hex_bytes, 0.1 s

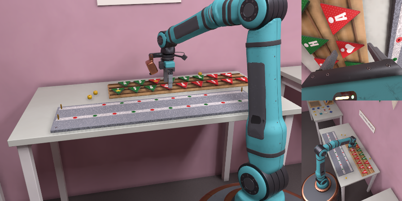R 76 458 1364, 0 100 0, 17 0 -99, 93. Camera 499, -1 38 93, 100 3 0

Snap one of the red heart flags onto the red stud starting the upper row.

7FF808811800800800279
